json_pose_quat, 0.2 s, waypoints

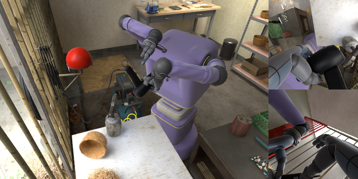R 575 92 522, 82 11 -57, 46 48 75, 83, tips 17 -11 104, 26 92 107, 7 92 107. L 568 111 393, -8 -89 -44, 47 -43 77, 49, tips 17 -8 105, 26 -73 107, 7 -73 107. Camera 1132 566 923, -56 -54 -62, -70 72 0
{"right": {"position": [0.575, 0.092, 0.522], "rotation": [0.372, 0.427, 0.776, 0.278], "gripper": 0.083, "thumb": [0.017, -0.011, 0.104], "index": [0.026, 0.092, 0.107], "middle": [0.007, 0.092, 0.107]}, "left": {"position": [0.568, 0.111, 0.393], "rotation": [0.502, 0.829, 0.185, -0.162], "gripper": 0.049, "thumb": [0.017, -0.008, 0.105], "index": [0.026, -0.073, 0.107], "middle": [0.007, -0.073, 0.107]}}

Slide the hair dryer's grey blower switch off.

{"right": {"position": [0.575, 0.091, 0.524]}, "left": {"position": [0.567, 0.110, 0.393], "rotation": [0.498, 0.831, 0.184, -0.163], "gripper": 0.034, "thumb": [0.019, -0.037, 0.101], "index": [0.026, -0.051, 0.101], "middle": [0.007, -0.060, 0.104]}}
